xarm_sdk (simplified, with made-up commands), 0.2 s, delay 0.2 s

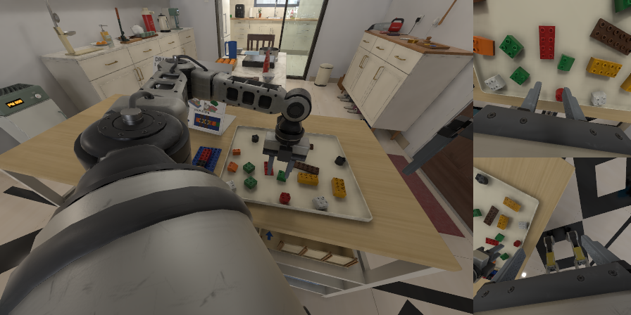R 402 27 263, 0 0 -100, 0 -100 0, 110. L 341 289 77, -7 -7 -100, 72 -69 0, 42. Base. Head 62 44. Camera 79 72 447, 34 63 -70, 88 -47 0
right.set_servo_cartesian([402.4, 26.7, 263.0, 180.0, -0.1, 0.0])
right.set_gripper_position(850)
left.set_servo_cartesian([340.6, 288.7, 76.5, -179.9, 5.6, 46.2])
left.set_gripper_position(321)
base.move(0.0, 0.0, 0.0)
head.move(61.7, 44.4)

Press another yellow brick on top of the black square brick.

right.set_servo_cartesian([402.5, 26.7, 263.1, 180.0, 0.0, 0.0])
left.set_servo_cartesian([446.1, 221.5, 76.5, -180.4, 2.5, 44.4])
head.move(61.5, 44.4)
